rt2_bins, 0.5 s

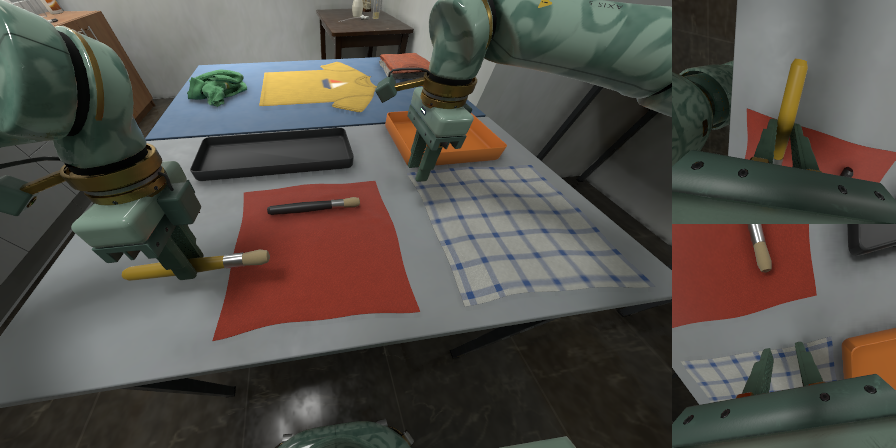R 577 -204 86, -1 0 -100, 100 1 -1, 32. L 421 172 80, -14 0 -99, 99 2 -14, 20. Base. Camera 249 -9 348, 62 -7 -78, -11 -99 0

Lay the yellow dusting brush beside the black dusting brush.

0 128 128 128 128 128 128 182 177 51 129 128 115 128 255 128 128 128
